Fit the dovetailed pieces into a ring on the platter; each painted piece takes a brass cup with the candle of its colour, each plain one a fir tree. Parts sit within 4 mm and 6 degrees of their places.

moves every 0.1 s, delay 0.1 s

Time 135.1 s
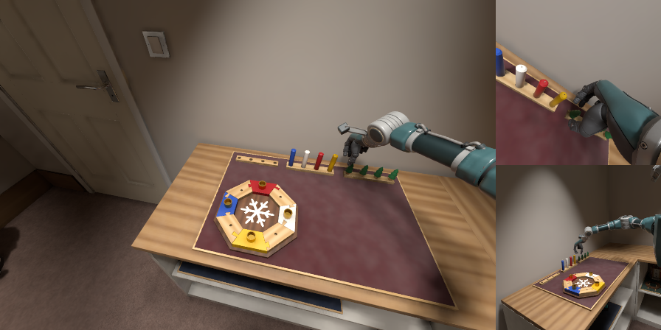C545 R594623385499600500522501598033t515523624i524571625m506571625r490540566l478539560e606557280

R512514504
R505509501
R500504499
R498501499
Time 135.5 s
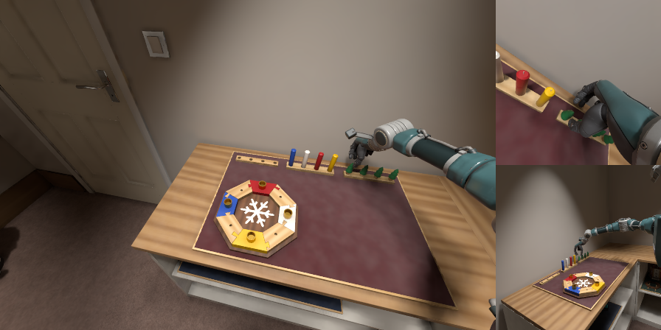C545 R601629388499600500522500598034t515522624i524571625m506571625r490540566l478539560e604561283

hold
hold
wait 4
R498498499
hold
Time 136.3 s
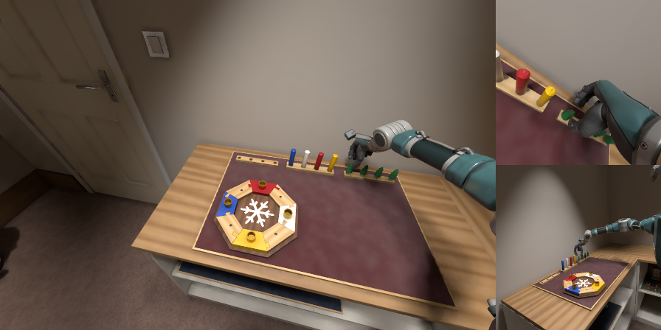C545 R601630388499600500522500598034t515522624i524571625m506571625r490540566l478539560e604562283

hold
hold
R499504498500499499500t500506500i500496500m500495500
R499509498
R500512498i500496500m500494500
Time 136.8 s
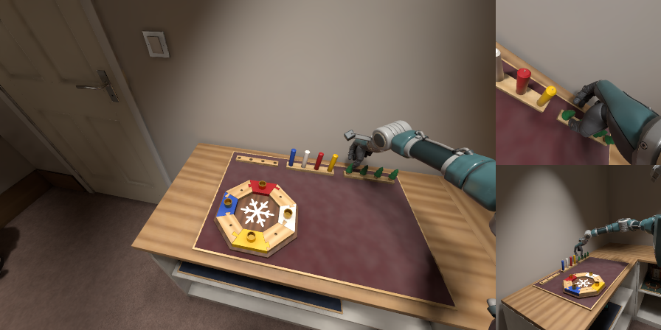C545 R601631388500600500521500598029t515525625i524569625m506569626r490540566l478539560e604562283

R500511499t500505500i500496500m500494500
R499508499t500504500i500496500m500494500
R498504499t500504500i500496500m500494500e497500503
Rt500504500i500496500m500494500
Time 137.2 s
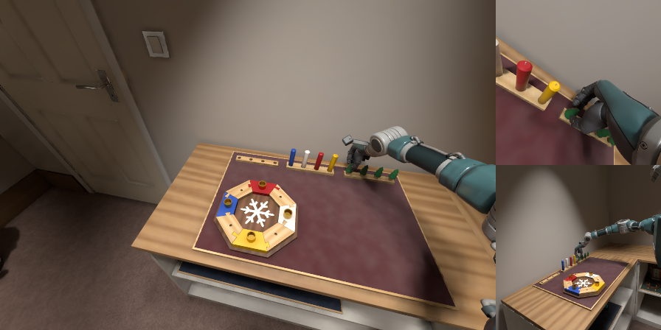C545 R601635388500600500521500598017t515531624i524564625m506562626r490540566l478539560e603564283

R499500498t500504500i500496500m500494500
Rt500505500i500496500m500497500
Rt500500499i500496500m500499499
Rt500500499i500496500
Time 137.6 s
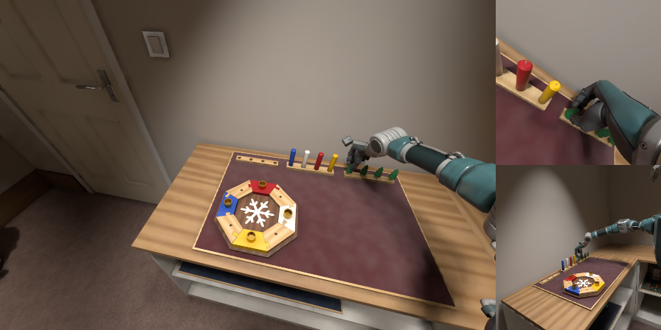C545 R602636388500600501521499598011t515533625i524560625m507559627r490540566l478539560e603563284

Ri500496500
Ri500495500
R499499499t500503500i500499500m500498499
Rt500508498i499499499m500496498r500500499l501500499
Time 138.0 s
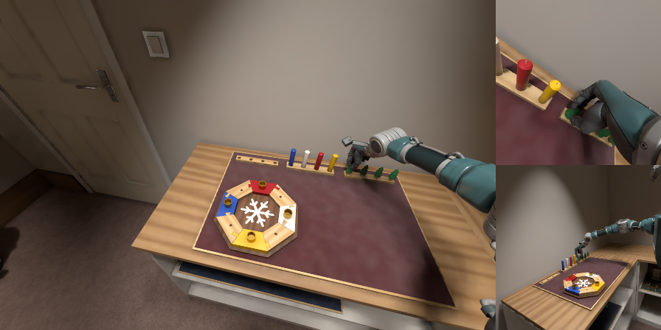C545 R602636388500600500521500598011t515531624i524556626m507559626r490540566l478539560e603563284

Rt501510497i499498498m500495498r500500497l501500497
hold
Rt501507498r500500497
R498498498m499494498r500500497l501500497
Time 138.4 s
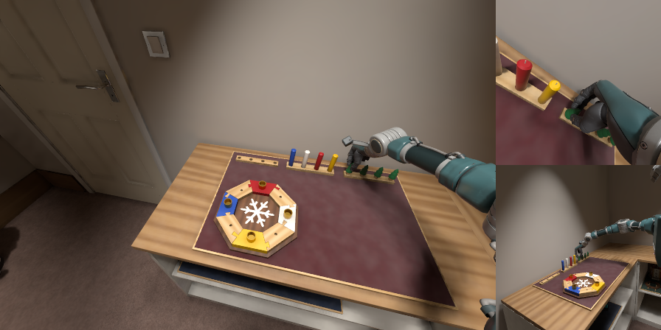C545 R602636388500600500521500598009t515534624i524557625m507559626r490540563l479539557e603563284

R498492498
R496484497t500508498r500500497
R490472494i499497499r500500497l500500498
R481465489l500500498
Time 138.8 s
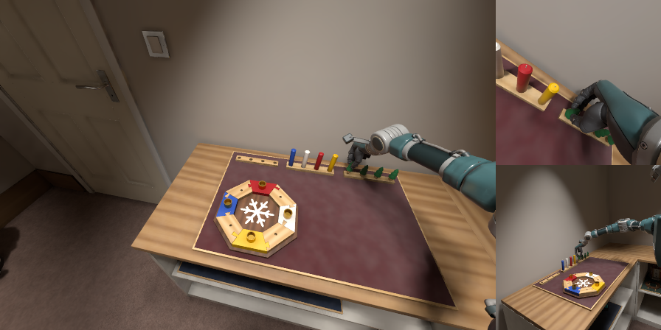C545 R601632387500600500521500598008t516534624i524557625m506558626r491540560l480539555e604562283

R466468482501500500500t500508498i499496499r499501497
R454477476m500494498l500501498
R447488472501500499500t500509497i499495498m500494497e506488491
R444494471r500501499l500501499
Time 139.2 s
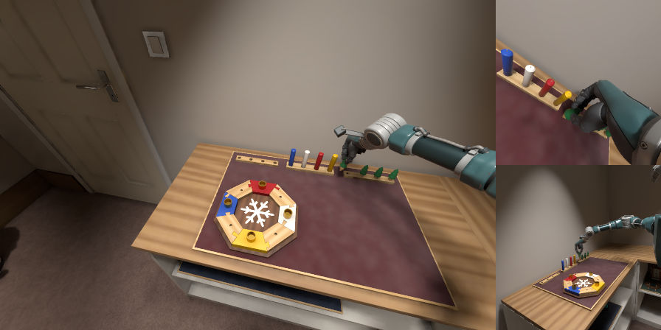C545 R586620380500600502521498598008t515534624i523556625m506558626r490541557l479540552e608556278

R442499470501500500500r500502499l500501499
R442500470501500500500
R443500470501500500500
R443500470501500500500e491499512
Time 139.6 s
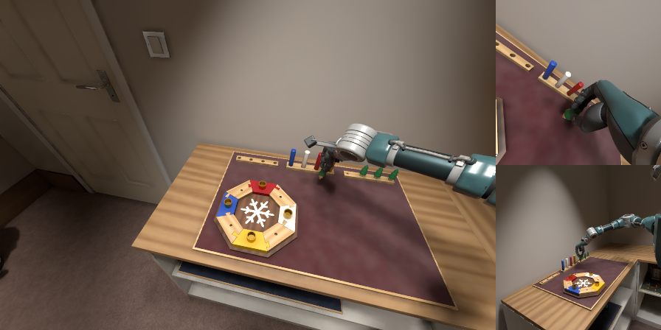C545 R562620368501600504521496598007t515534624i523556624m506558625r490542556l478541551e609554277

R443500470501500500500e488498516
R443499470501500499500e484499520
R442499470e479500524
R443500470501500499500e474502527
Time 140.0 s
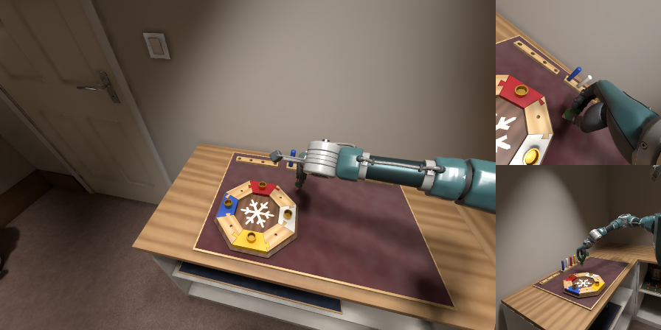C545 R542621357502600505521494598007t515534624i523556624m506558625r490542556l478541551e604555284

R443499471e469502529
R443500470501500500500e464502530
R443500470501500500500e459504530
R443499470e455505529
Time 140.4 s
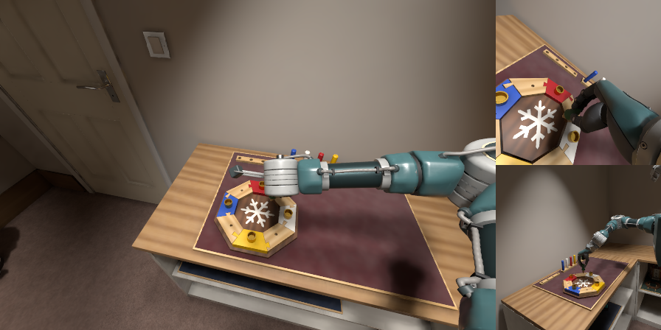C545 R515621343502600507521493597007t515534624i523556624m506558625r490542556l478541551e591555296

R445500471501500499500e452507527
R448501473e450508524
R456506477e455508518
R465511482501500500500
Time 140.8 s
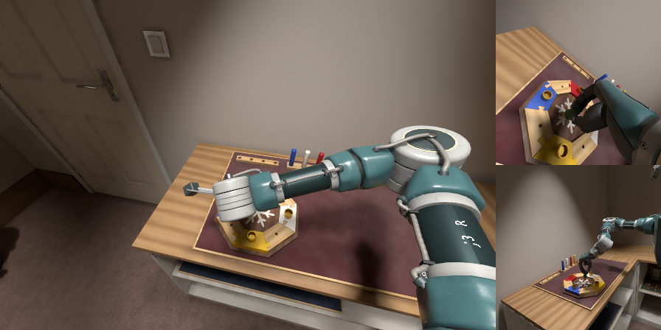C545 R493621331503600508521491597007t515534624i523556624m506558625r490542556l478541551e570557308

R477513487
R486512492
R494509496
R498505498
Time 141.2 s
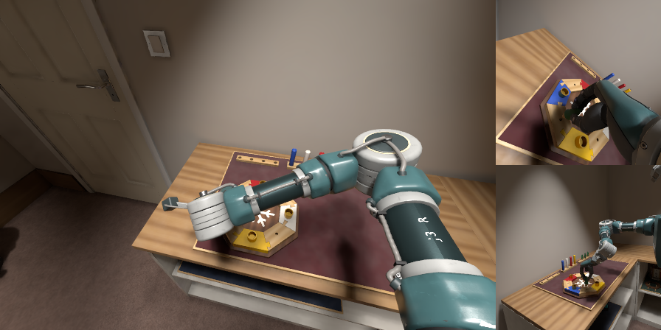C545 R485625327503600509522490597007t515534624i523556624m506558625r490542556l478541551e558561311

R499502499
Ri500496499m500493497l500501500
hold
hold
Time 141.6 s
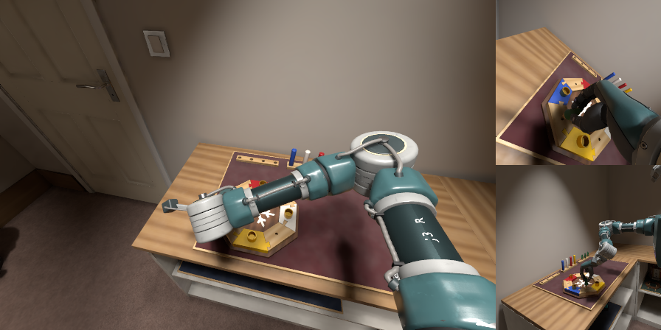C545 R485626326503600509522490597007t515534624i523556625m506558625r490542556l478541551e558562311

hold
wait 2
R500500500
hold
hold
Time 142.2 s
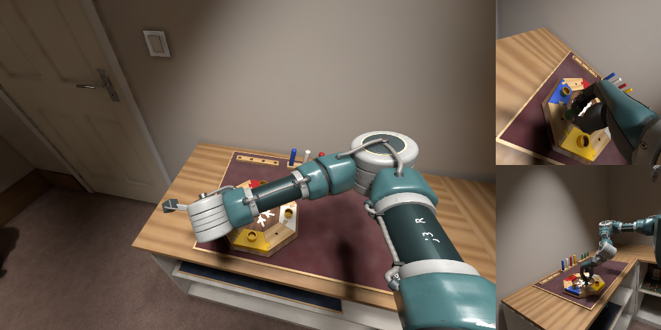C545 R485626326503600509521490597007t515534624i524556625m507558625r490542556l478542551e558562311

hold
R499501498500500499500
R500503498499500498500
R500504498
R500505498
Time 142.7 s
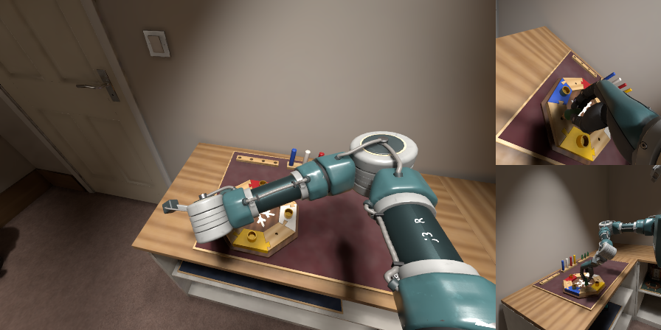C545 R485627326505600509521491597007t515534624i524556625m507558625r490542556l478542551e558562311

R500505499
R500505499
R499505499
R499505499
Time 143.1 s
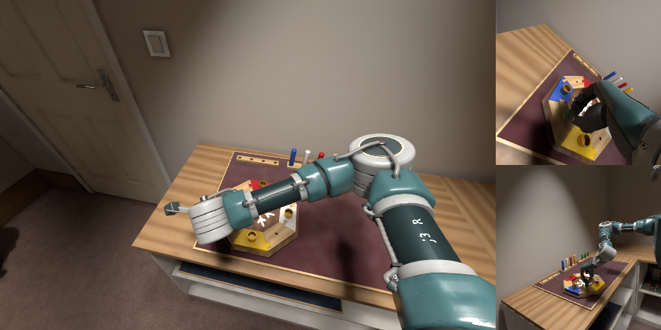C545 R486629326505600508521491597007t515534624i524556625m507558625r490542556l478542551e558564311

R499505499
R499506499
R499505499
hold
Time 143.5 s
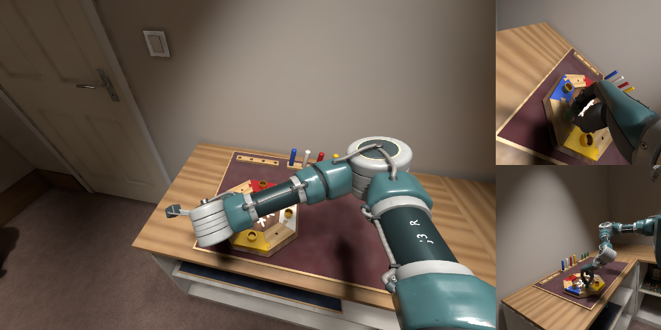C545 R485631326505600508521491597007t515534624i524556625m507558625r490542556l478542551e557565311

hold
Rt500505499i499498500m500496498
R499500499t500501500i500499500m500499500
Rt500499500i500501500m500501500
Rt500498500i500502500m500502500
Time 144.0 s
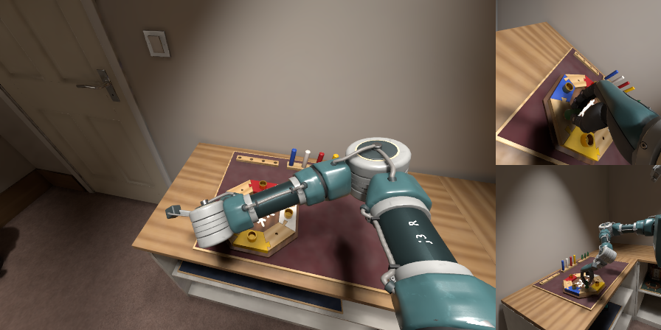C545 R485632326505600508521491597008t515534624i524556625m507558626r490542556l478542551e557566311

Rt500498500i500503500m500503500
Rt500497500i500503500m500503500
Rt500492500i500510500m500509500r500498502l500499501
R500498499t500491500i500512500m500510500r500498506l501498505
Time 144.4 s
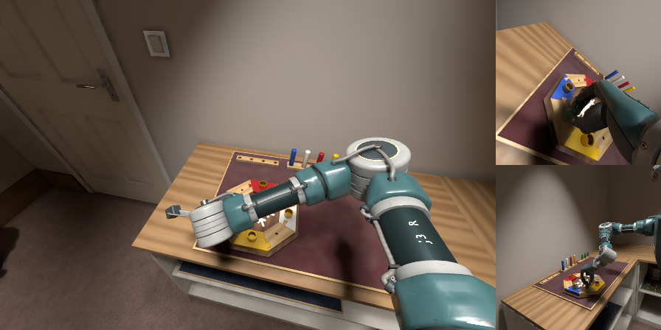C545 R485632326505600508521491597013t515531624i524559625m507561626r490542556l478542551e557566311

R500492500r500500505l500499504e500493500
R500485500r500500503l501498504e500489500
R502477501r500500502l501498503e507483500
R508473503r500500502l501499503
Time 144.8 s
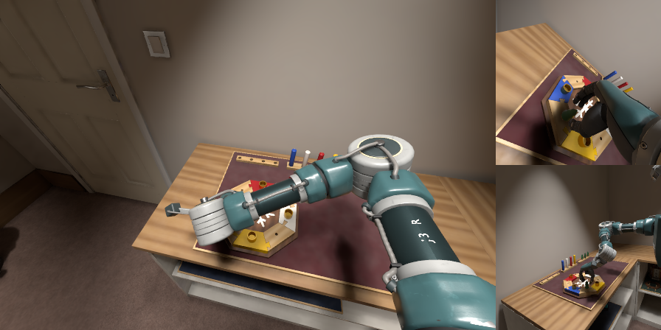C545 R486629326505600508521491597032t515523624i524570625m507571626r490541561l478540555e558564311

R522477510499500500500r500500502
R535485516r500500502
R547493520499500500500r500500502l500500502
R552498523e553492476
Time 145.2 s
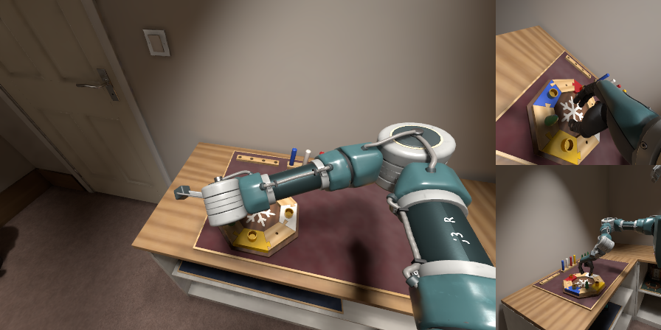C545 R495619331505600507521492597033t515522624i524571625m507571626r490541564l479539558e569556308

R555500524499500501500r500500502e552492471
R555499525499500501500r500499501e549493468
R555499524
R555499524499500500500
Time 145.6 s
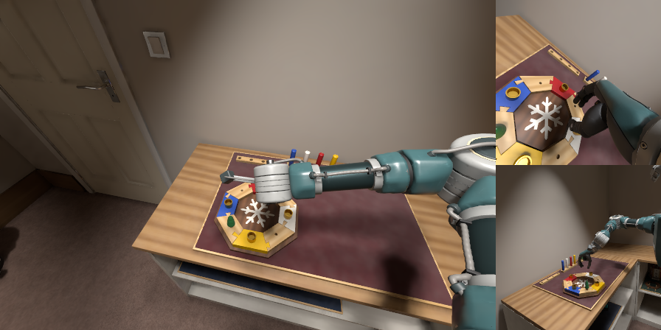C545 R517620341504600506521494598033t515522624i524571625m507571626r490541566l479539560e590554297

R555499524499500500500
R555499525499500501500e528498469
R555499525e523497472
R555499525499500500500
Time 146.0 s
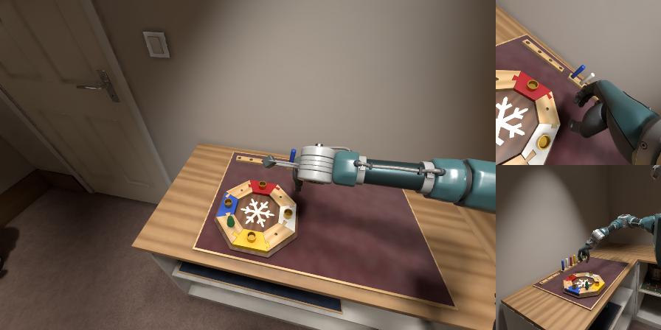C545 R541619352503600504521496598033t515522624i524571625m507571626r490540566l479539560e604554283

R555498524499500500500
R555499524
R555499524500500501500e509501486
R555499524499500501500e505500492
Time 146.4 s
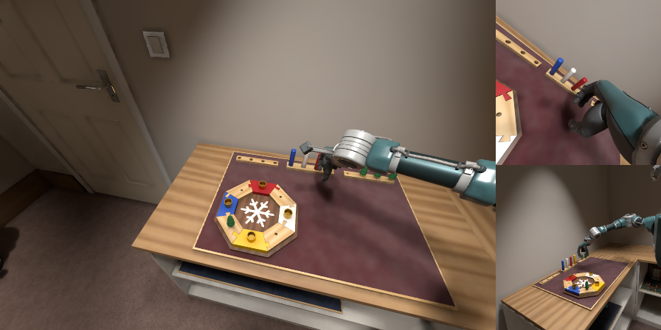C545 R564619363502600503521497598033t515522624i524571625m507571626r490540566l479539560e611554274

R555499525e502501497
R555499525e499502502
R554500524500500500500e497503505
R552502523499500500500e493506512
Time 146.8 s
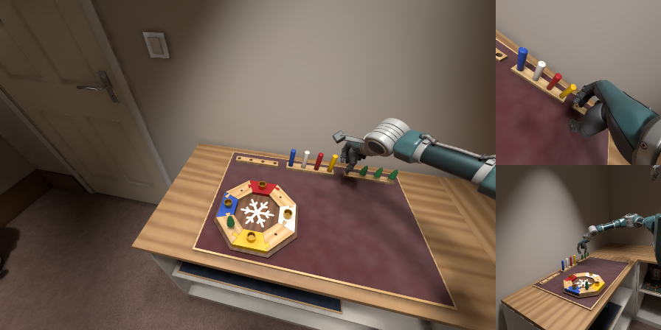C545 R588619374501600501521499598033t515522624i524571625m507571626r490540566l479539560e612554272

R548509521e491510515
R541516518500500500500e489514517
R531519513
R520518508500500500500
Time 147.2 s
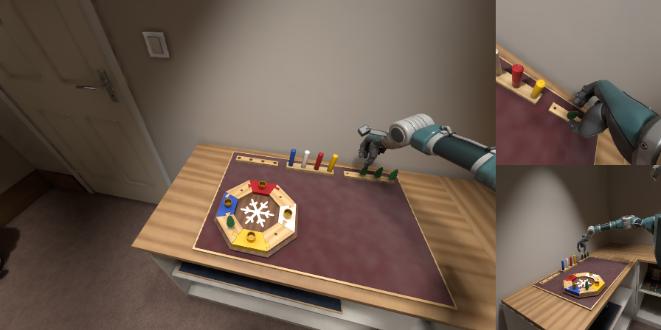C545 R609623383500600500521500598033t515522624i524571625m507571626r490540566l479539560e609558277

R510514503
R504509501
hold
R499500499
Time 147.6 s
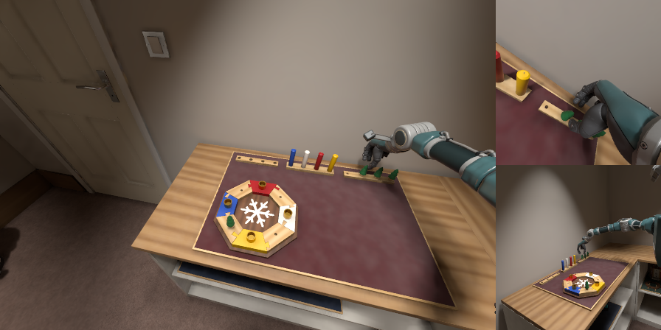C545 R615629385499600500521501598033t515522624i524571625m507571626r490540566l479539560e606562280

hold
R498500498
hold
hold
hold
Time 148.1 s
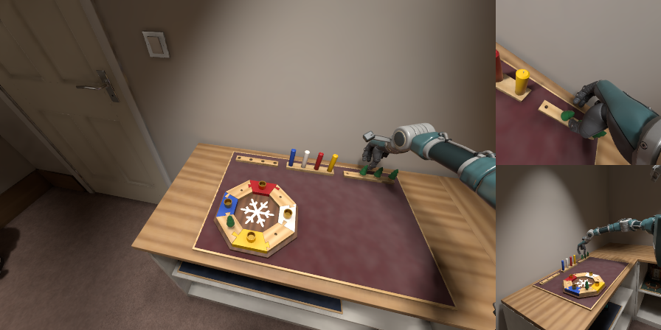C545 R615630386500600500521500598033t515522624i524571625m507571626r490540566l479539560e606562281

hold
hold
R498498498
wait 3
R499503498t500504500i500496500m500494499
R499508498
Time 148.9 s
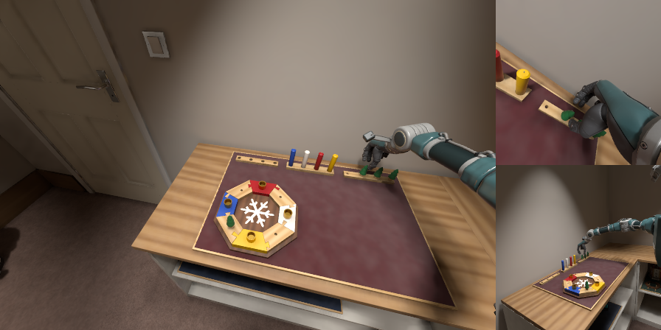C545 R615630386500600500521500598033t515522624i524571625m507571626r490540566l479539560e606562280

R498512498i500496500
R498511498501501500500t500503500i499496500m500495500
R498508498t500503500i500496500
R499505498t500503500i500496500m500496500
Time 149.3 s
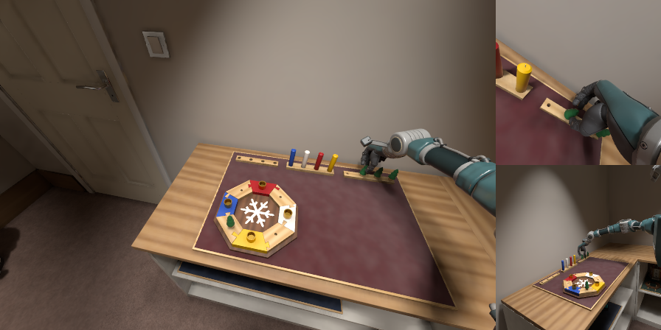C545 R615635385500600500522500598023t515527624i524565625m507564625r490540566l479539560e606564281

Rt500503500i500496500m500495500
R499500499t500504500i500496500m500495500
Ri500495500m500495500
Rt500504500i500495500m500495500
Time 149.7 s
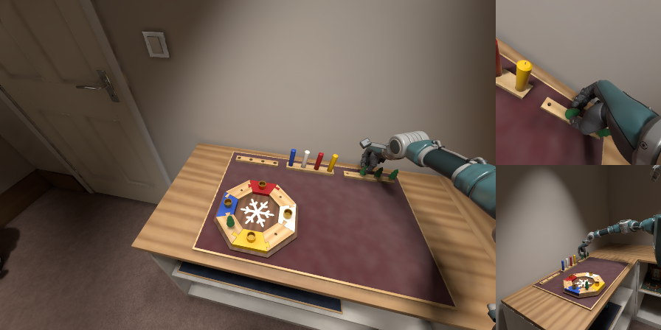C545 R615636385500600501522500598015t515530624i524561625m507559625r490540566l479539560e605565281

Rt500499500i500495500m499500500
Ri500495500
Ri500495500
Rt500501500m500499500
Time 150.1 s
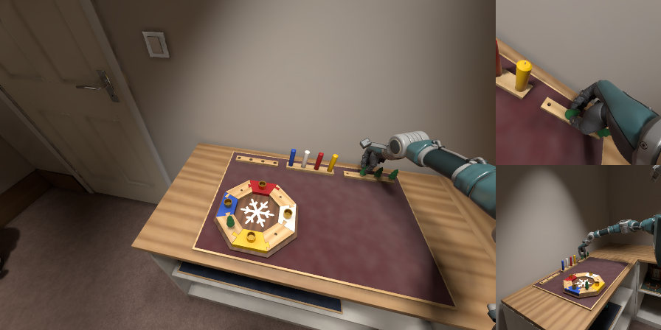C545 R615636385500600501522499598012t515530624i524555626m506558626r490540566l479539560e605565281

R498499498t500506499i499499499m500497499r500500499l500500499
Rt500507499i499499499m500496499r500500497l501500498
Rm500496498l501500497
Rt500507498i499498499m500494497r500500497
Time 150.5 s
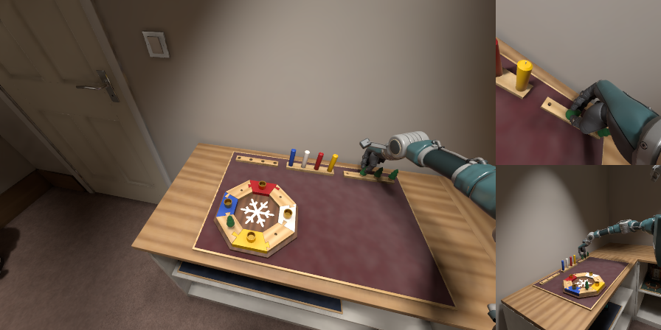C545 R615636385500600501522499598009t515532624i523553625m506559626r490540564l479539558e606565281

R499498498t500507498m500493497r500500497l501500497
R498492498r500500497
R496483498r500500497l500501498
R488469497r500500497l500500498e504485496
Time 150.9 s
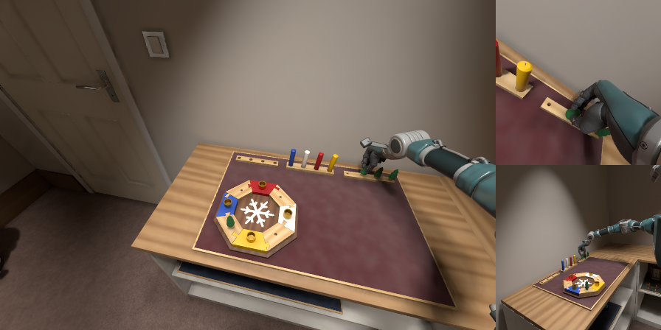C545 R615635385500600501522500598009t515532624i523553625m506559626r490540561l479539555e606564280

R477460495t501507498i500497499l500501498e506479494
R461461492501500500500t501508498m499493497r500501498l500501498e506480493
R448470490501500499500e504483493
R440482488501500499500t500509498r499501498l500501499e501487497
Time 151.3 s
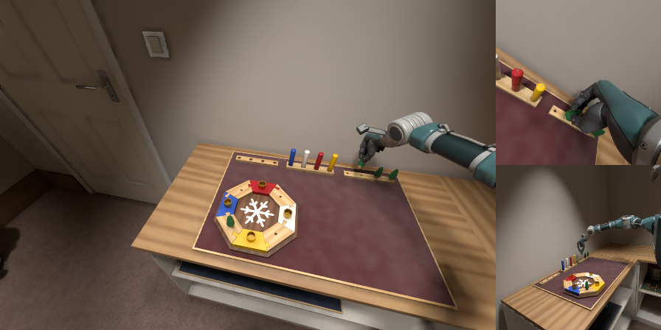C545 R603619383500600502522498598007t515533624i523552624m506557626r490540558l479540553e609556277

R437491488t500510497m500492496r499501498l500501499
R435497487501500500500l500501499
R435499488r500502499l500501499
R436500487501499499500e488496515
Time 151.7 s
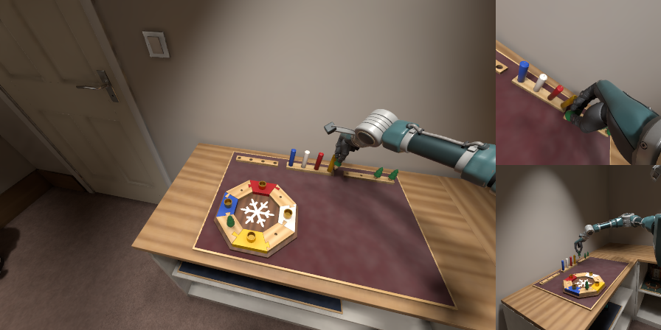C545 R577616378501600503522497597006t516534624i523551624m506558626r490541556l478541551e608553278

R436500488501499499500e485496518
R436499488502500500500e481499522
R435499487e478500524
R436500487501500500500e473497526
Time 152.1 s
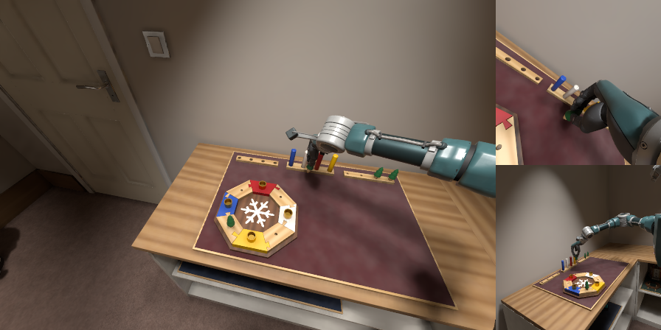C545 R554616374502600505521495598006t516534624i523551624m506558626r490543556l478542551e602551285

R436500488501500499500
R436499488501500499500
R436499487501499499500
R437501487501499500500e459502526
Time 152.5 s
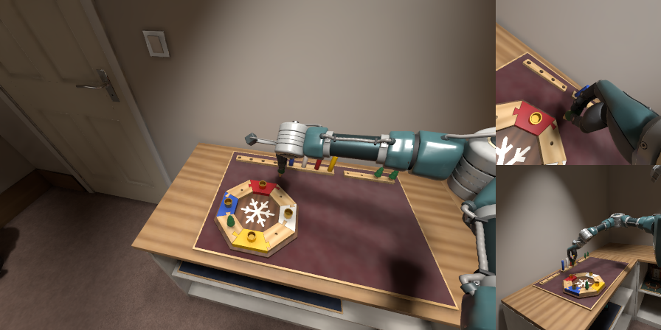C545 R524616368503600507521493597006t516534624i523551624m506558626r490543556l478542551e590551297

R439503488502500500500t499509498i500499500m500491496e456500524
R446510490
R455517491501500499500
R468519493
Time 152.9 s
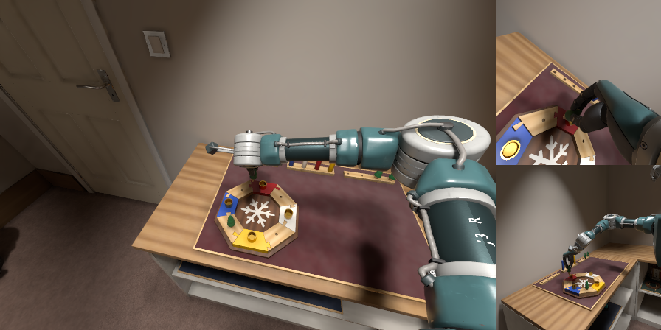C545 R500619363503600508521491597006t515533624i524551625m507558626r490543556l478542551e572552307

R479517495
R489513497t499509497m499490495
R495508498
R498503499
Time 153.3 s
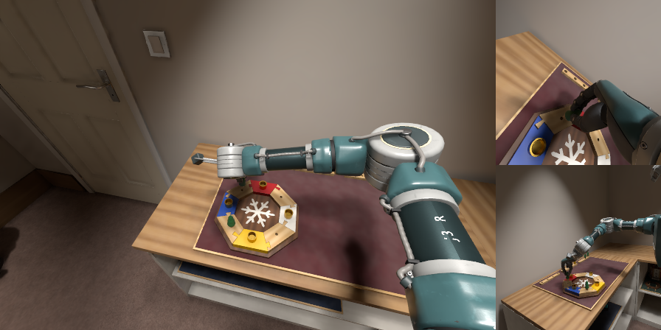C545 R492626362504600509521491597006t515533624i524551625m507558626r490543556l478542551e563557310

hold
hold
R499500499
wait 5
R500500500
Ri499500500m499489494
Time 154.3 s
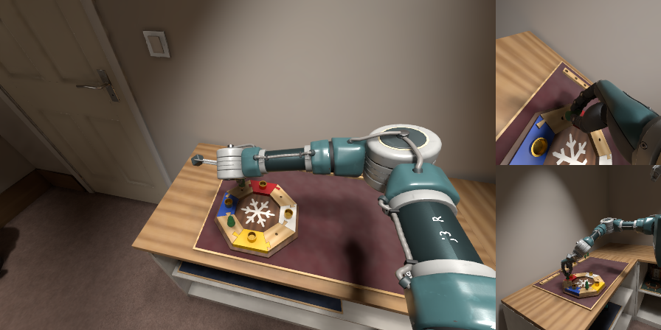C545 R492627362503600509521491597006t515533624i524551625m507558626r490543556l478542551e563558310

hold
hold
R499501499t500510497m499491495
R499502499
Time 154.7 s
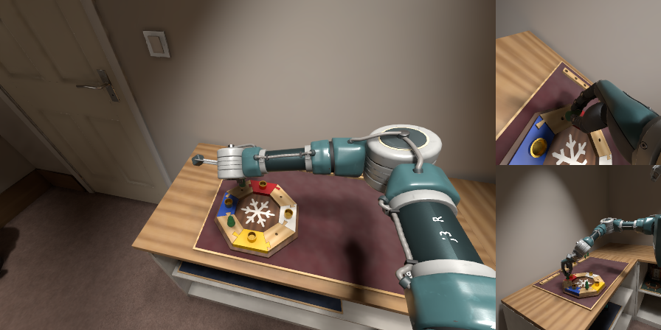C545 R492627362503600509521491597006t515533624i523552625m507557626r490543556l478542551e563558310

R499503500
R499504500
R499505499
R499505499
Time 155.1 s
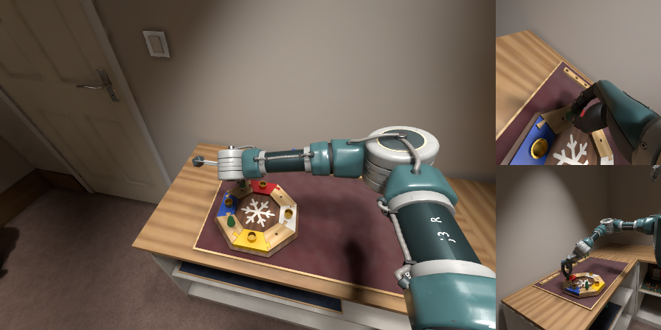C545 R492628362503600509521491597006t515533624i523552625m507558626r490543556l478542551e563559310

R499505499501500500500e500499500
R500505499e500499500
R499504499e500501500
R499505499
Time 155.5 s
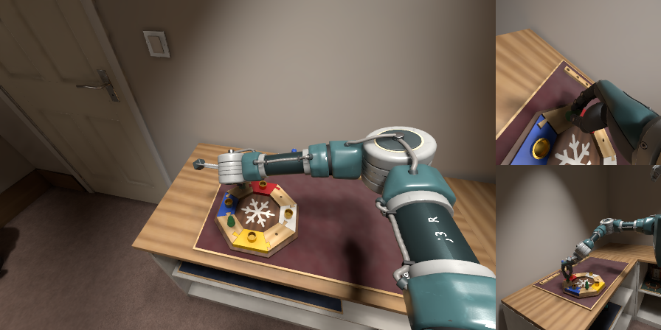C545 R492631362503599509521490597006t515533624i523552625m507558626r490543556l478542551e562559310

R499504499
hold
hold
R500500499t500505499m499495498
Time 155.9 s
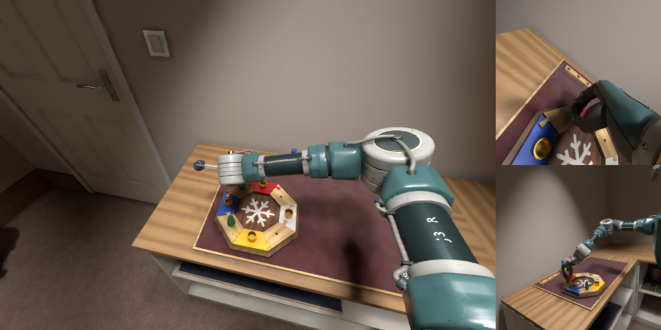C545 R492631362503599510521490597006t515533624i523552625m507558625r490543556l478542551e562560310

Rt500499500i500499500m500499500
Ri500501500m500501500
Rt500498500i500502500m500502500
Rt500498500i500503500m500503500
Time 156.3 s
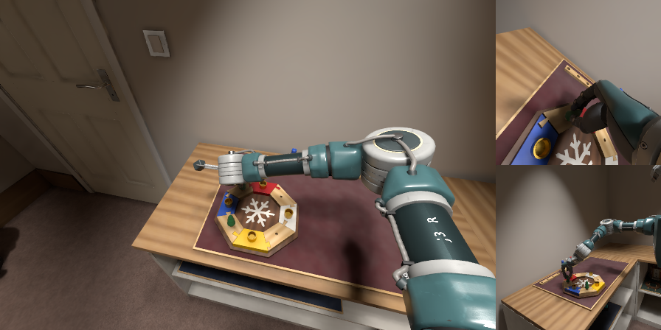C545 R493631362503600509521490597009t515532624i523553625m507559626r490543556l478542551e562560310

Rt500497500i500504500m500503500
R499499499t500492500i500513500m500508500r500500503l501498502
R499497499t500490500i500515500m500511499r500499504l501497503
R499491499t500493500i500513500r500497505l500498505
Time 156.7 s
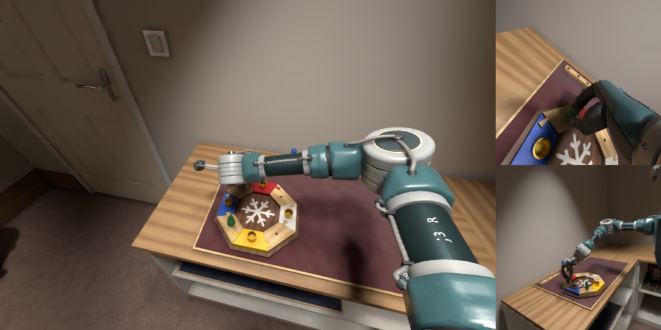C545 R493631362503600509521490597021t515527624i523561625m506565626r490543557l478541552e562560310

R500484500t500498500r500498505l500499504
R504476500m500501500r500500504
R511472501r500501503l501500502
R527477503499500500500r500500502l501500502e525484491
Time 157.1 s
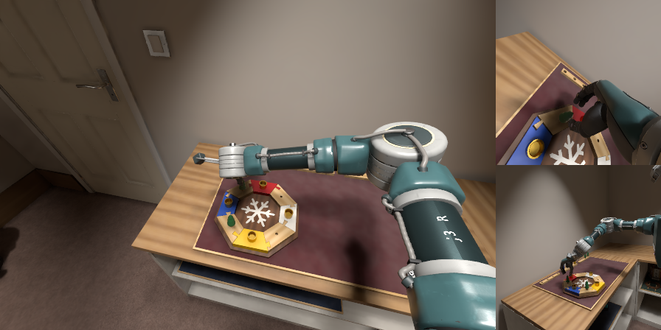C545 R494624363503599510521490597033t515522624i523571625m506572625r490541563l478539557e564557310

R542487506r500500502e536490486
R555495507499500500500l500500502e545496480
R560499508499500501500r500499501e546498476
R562499508498500501500r500499501e543497474
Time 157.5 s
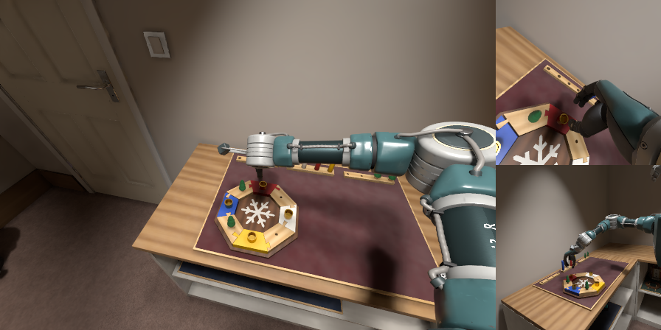C545 R513620365503600508521491597033t515523624i523571625m506571625r490541565l479539559e578553304

R562498508e540497472
R562499508499500500500
R563500508499500500500
R563499508499500500500
